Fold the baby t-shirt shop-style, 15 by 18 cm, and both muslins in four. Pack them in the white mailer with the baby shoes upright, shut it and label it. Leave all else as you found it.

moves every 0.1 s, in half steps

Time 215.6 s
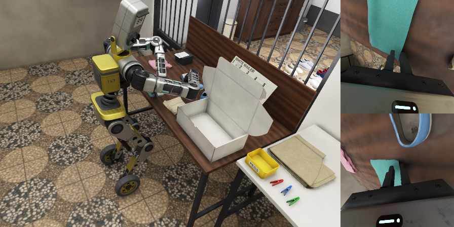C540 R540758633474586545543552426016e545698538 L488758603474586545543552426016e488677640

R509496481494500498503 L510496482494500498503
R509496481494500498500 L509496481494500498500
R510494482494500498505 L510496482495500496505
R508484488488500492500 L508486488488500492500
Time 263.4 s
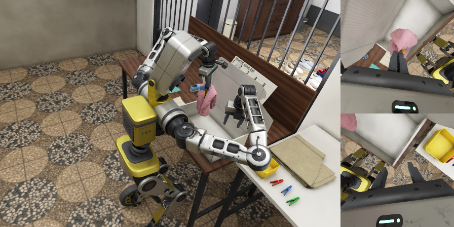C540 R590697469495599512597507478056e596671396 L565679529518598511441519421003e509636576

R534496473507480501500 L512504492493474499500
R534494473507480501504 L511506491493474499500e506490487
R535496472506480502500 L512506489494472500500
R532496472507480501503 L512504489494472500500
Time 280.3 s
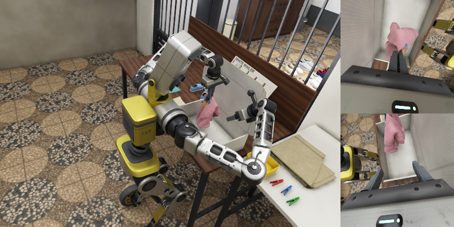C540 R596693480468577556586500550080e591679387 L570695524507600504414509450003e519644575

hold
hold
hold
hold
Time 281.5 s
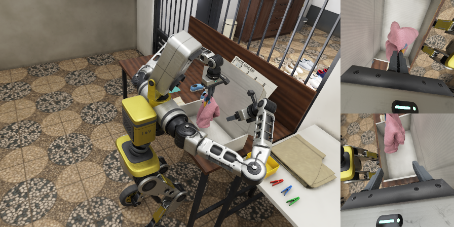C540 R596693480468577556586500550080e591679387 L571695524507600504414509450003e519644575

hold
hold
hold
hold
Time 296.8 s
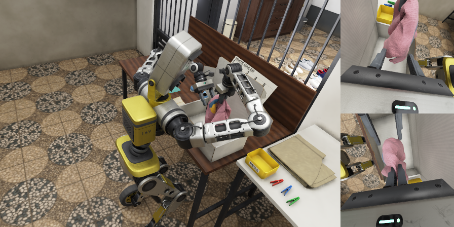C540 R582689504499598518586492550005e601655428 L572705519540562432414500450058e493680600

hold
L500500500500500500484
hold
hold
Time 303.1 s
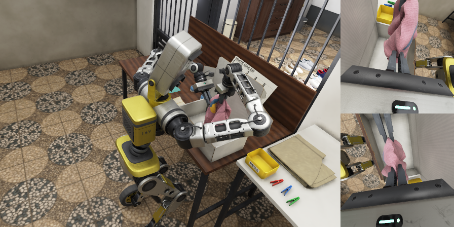C540 R582689504499598518586492550005e601655428 L572705519540562432414500450008e493680600

L500500500500500500495
hold
hold
hold
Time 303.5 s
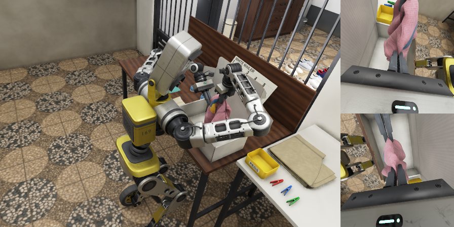C540 R582689504499598518586492550005e601655428 L572705519540562432414500450003e493680600

hold
hold
hold
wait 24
R501502498 L496494507512500505500
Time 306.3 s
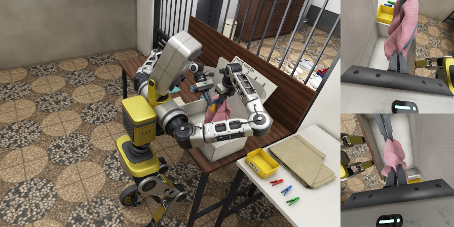C540 R582689504499598518586492550005e601655428 L572705519540562432414500450003e493680600

R501504498 L494488516525498511500
R503506497 L493486518531498513500
R503506497 L494488516531498513500e526448485
R503506497 L495486515531498513500e524444484
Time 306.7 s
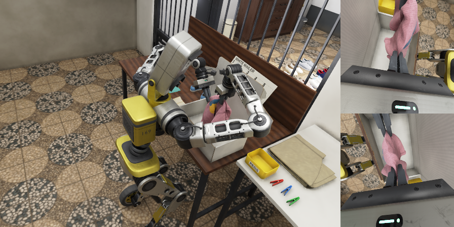C540 R583690504499598518586492550005e601656427 L571702522535576444414502449003e497671598

R500506497 L495482515531498513500
R500506497 L494482513531500513500
R503506497 L495480512531500513500
R503506497 L496480510531498513500
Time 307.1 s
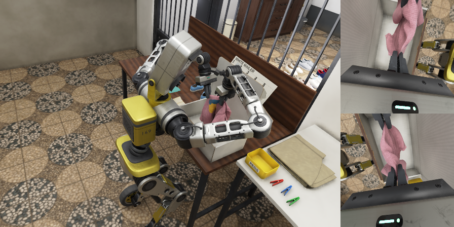C540 R583692503499598518586492550005e601657426 L569698526525591467414505449003e503660593

R503506497 L498480509531498513500
R501504498 L498478509531498513500
R501504498 L499478507528498511500
L500486503518500507500
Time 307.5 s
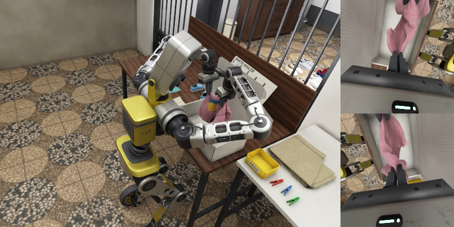C540 R583693503499598518586492550005e601657426 L569693528516598488414508449003e510651585

hold
R500500500
hold
hold
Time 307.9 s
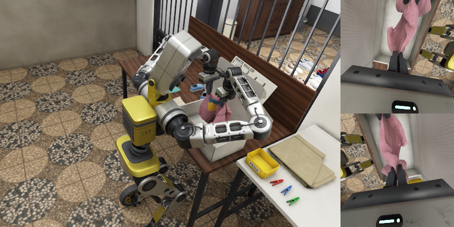C540 R583693503499598518586492550005e601658426 L569693528515598491414508450003e511650584

hold
hold
hold
hold
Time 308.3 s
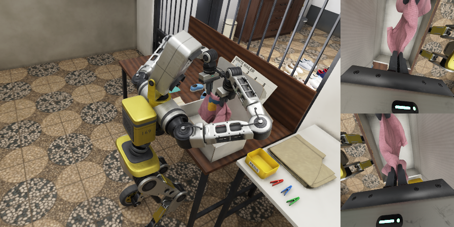C540 R584693503499598518586492550005e601658426 L569693528515598491414508450003e511650584

hold
hold
hold
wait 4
R498532493497500497500 L498532496503500500500
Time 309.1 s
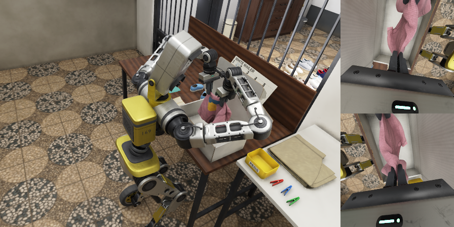C540 R584693503499598518586492550005e601658426 L569693528515598491414508450003e511650584

R499564486495500496500 L498564490506500502500e513512498
R500576484495500496500 L499576486506498502500
R499570483494500498500 L496570483505498504500
R487554478494500500500 L484556481502500504500
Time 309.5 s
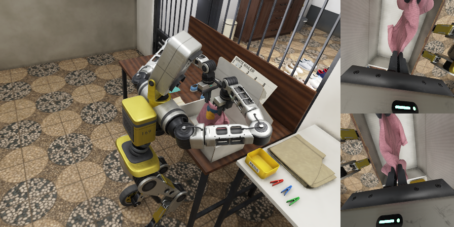C540 R583708500502599514586491550005e603664424 L568708525513599495414508450003e515653583

R477538475495500503500 L476538479498500506500
R474530472495500506500e500506482 L471530475496500507500
R474530472496500507500 L473528474496500507500
R474530472496500507500 L473530474498500506500
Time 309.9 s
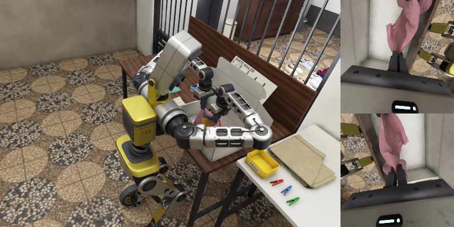C540 R578715494498599511586496550005e603666420 L563715520508599493414503450003e518656583

R473530476495500506500 L473530476498500506500
R479530490 L478532492
R488534505 L485532508499500502500e492514512
R490534512 L488532514e488512514
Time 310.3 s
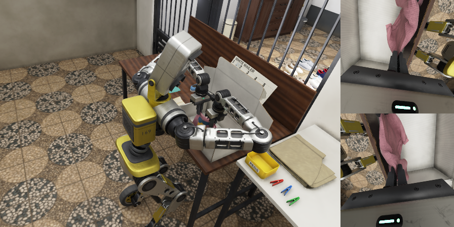C540 R573722491495599509586500550005e604670420 L558722517506599491414500450003e519659584

R488534514 L490534515e490510512
R490534512 L490534515
R494532513 L493532515
R510522516501500498500 L510524516501500498500
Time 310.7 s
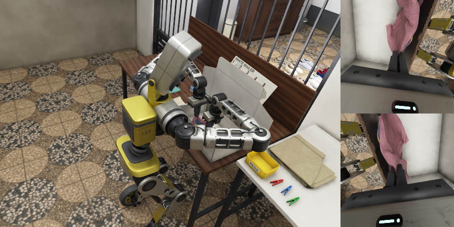C540 R571730494495599509586500550005e605673424 L556730520506599491414500450003e517662586

R530514518503500497500 L529514522503500497500
R538510520503500497500 L539508523501500496500
R540508521502500494500 L539508523501500496500
R539508523502500494500 L537508524504500495500
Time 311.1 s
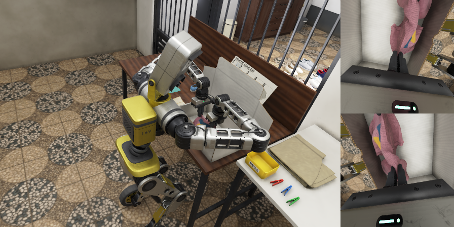C540 R577732498497599510586498550005e605675425 L562732524508599492414503450003e517665587

R539510523502500494500 L537510521504500495500
R538514520504500493500 L537514521504500493500
R537518519506500490500e500502503 L537518521506500490500
R535520520508500488500 L535520520508500488500
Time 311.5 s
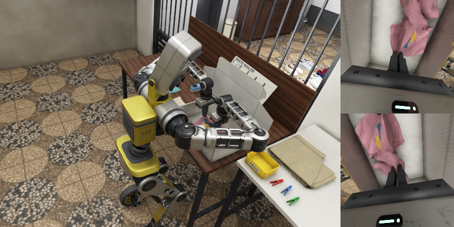C540 R587735504503599513586491550005e605676427 L571735530513599495414509450003e518667586

R537520521508500488500 L535520520508500488500
R538522520506500487500 L535520520506500487500e505502497
R535520520506500487500 L535520520507500485500
R528524516507500485500 L530524518509500487500
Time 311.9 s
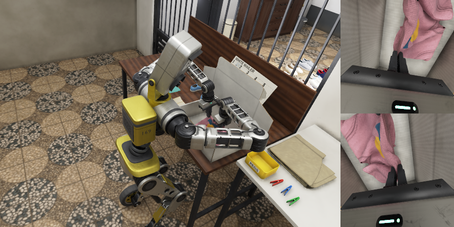C540 R595740508512598519585481549005e605678428 L579740534523597501415520451003e520668586

R524528512509500487500 L522528514508500488500
R522528511509500487500 L521528513506500487500
R522528511507500485500 L521528513507500485500
R521528513507500485500 L521528513507500485500
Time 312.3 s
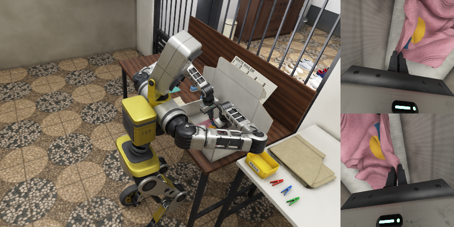C540 R599746511521595525582469548005e605682429 L584746537532595506418531452003e521671585

R519528511506500487500 L519528511509500487500
R515528507506500490500 L515528507506500490500
R510528504505500491500 L509528505504498493500
R506530502504500493500 L506530505504498493500
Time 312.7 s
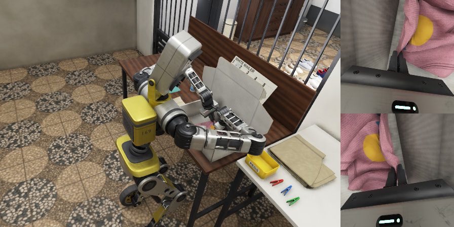C540 R603752513528592528579461547005e605686429 L587752539539592510420539454003e523676585

R506528502502500494500 L505528504502500494500
R504518501 L502516501503500497500
L500504500
hold
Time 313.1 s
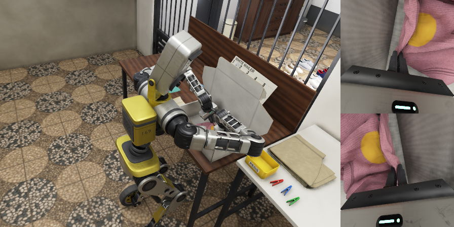C540 R603756513531590530578458546005e605688430 L588756540542590512422543454003e523678584

R500502500500500500500
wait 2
R498500499500500500510 L500500500500500500510
R498500499500500500521 L500498500500500500523
R498498499 L498498499
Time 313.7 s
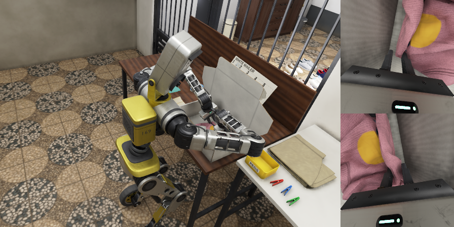C540 R603756513531590530578458546024e605688429 L588756540542590512422542454025e523678584

R497498497 L497496497
R494480495497500503500 L494478498497500503500e496480502
R490462494498500506500e501470496 L490460496496500505500e490470505
R490450494498500506500 L488452495498500506500e489470506
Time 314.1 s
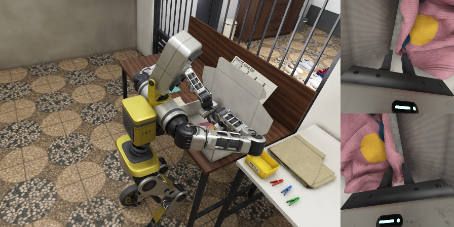C540 R602752512529591529579460546026e605685429 L587752539540591511421540454026e522674585

R489450491496500507511 L485450495496500507511e488468505
R483444483494500510500 L478444494492500512500e482462506
R476436476490500515511 L468436491491500516512
R471432475489500519500 L462432489490500518500
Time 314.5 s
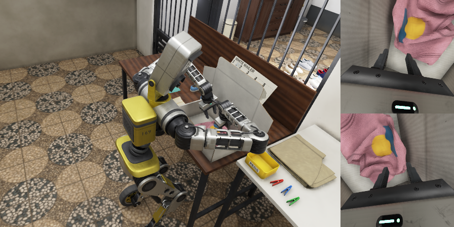C540 R598739509522594525582468548048e605678426 L582739537532594507418531452048e518667586

R471432475489500519512 L462432489489500519512
R473432474489500519500 L464434490489500519500
R473434474489500519505 L464434490490500518505
R477442475490500518500 L468442494490500518500
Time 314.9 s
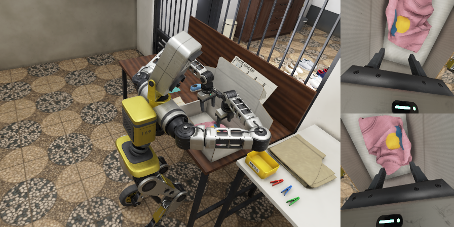C540 R593726504510598518585483550066e604671424 L574726535521598499415518450065e514661588

R484452478491500516505e495474493 L473452498490500518505
R486456480491500516500 L474456499491500516500
R487460481490500515500 L477458499493500515500
R492474488 L487474500495500509500
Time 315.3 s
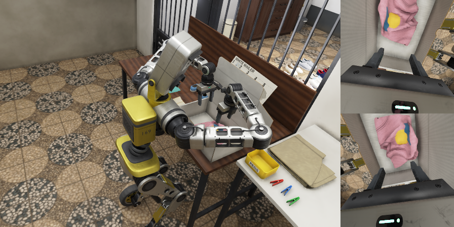C540 R589714498496599510586499550070e603667422 L568714534507599492414502450070e511658588

L496492499
hold
hold
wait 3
R502502501
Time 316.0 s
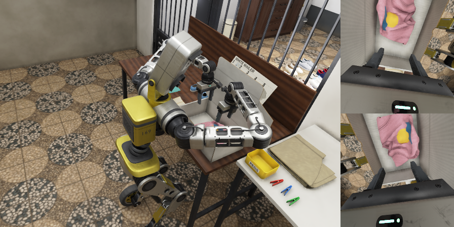C540 R588713498495599509586500550070e603666422 L567713534506599491414500449070e511658588

hold
hold
hold
R498526499500500503489 L499526486500500503489e514504493
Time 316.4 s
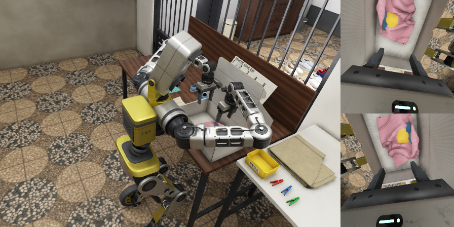C540 R589713498495599509586500551070e603666422 L567713534506599491414500449070e511658588

R497552500499500504478 L498552469499500504478e525512490
R497562500496500505500 L499562462496500505500e529520488
R496560502497500503490 L497562463497500503490
R496560502499500504500 L496560465497500503500
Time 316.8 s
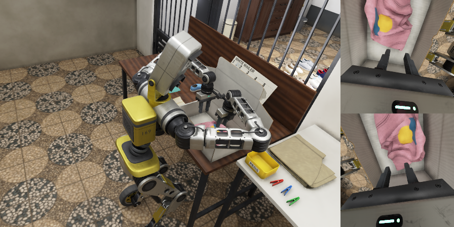C540 R588727498492599507586503550038e604672423 L566727526502599489414497450038e517661586

R497562500499500504500 L496562465499500504500
R496570502 L498570477
R496580502e502532510 L499580492
R497584500e503532508 L500584497
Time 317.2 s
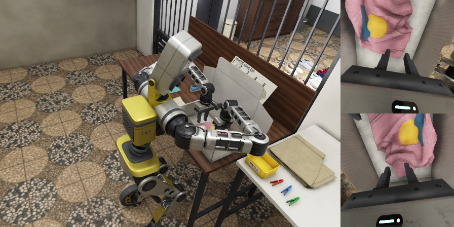C540 R587743498490599506586505551038e605680424 L566743522501599489414495450038e523669583

R499580502 L498580496e514536493
R500558500 L498556499
R500532500 L500530500498500499500
R500520500 L500520500
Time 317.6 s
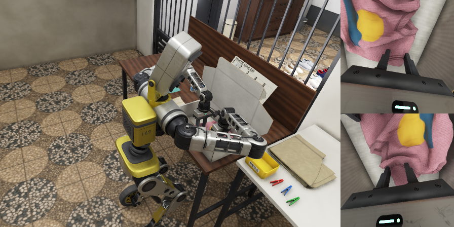C540 R587754498490599507586505550038e605686425 L566754521501599488414495450038e525675583

R500518500 L500520500
R500520500 L500520500
R500520500 L500518500
R500512500 L500512500
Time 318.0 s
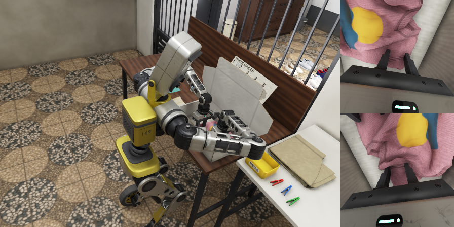C540 R587758498491599507586505550038e605688425 L566758521501599488414495450038e525678582

hold
hold
R498506499499500502494 L500500500500500500494
hold
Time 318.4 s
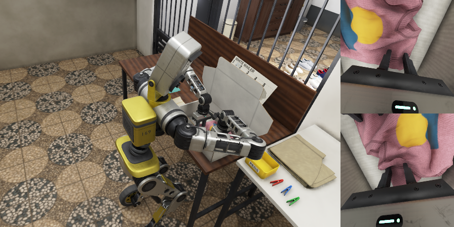C540 R587758499491599507586504550032e605688425 L566758521501599488414495450032e525678582

hold
R498504499
R498504499499500502494 L502500501500500500494
hold
R498504499499500502495 L500500500500500500495
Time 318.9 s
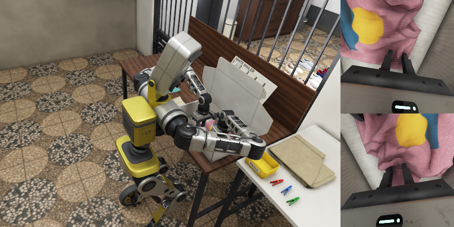C540 R587758499491599507586504550027e605688425 L566758522501599488414495450026e525678582

hold
hold
R498502499499500502494 L500500500500500500494
hold
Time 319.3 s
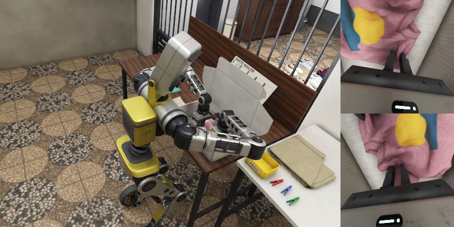C540 R587758498490599507586505550016e605688426 L566758522501599488414495450016e525678582

hold
R500502500500500500495 L500502500499500502495
hold
hold
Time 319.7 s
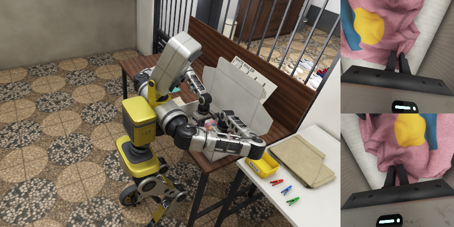C540 R587759498491599507586505550011e605688426 L566758522501599488414495450011e525678583

hold
R498500499499500502497 L500500500500500500496
R498500499499500502504
hold
L500502500
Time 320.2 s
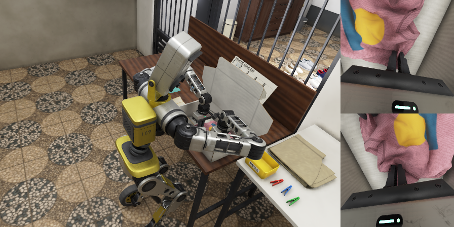C540 R587758498490599506586506550005e605688426 L566758522501599488414495450008e525678583

R500500500500500500495
hold
hold
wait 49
R501492498 L500492503
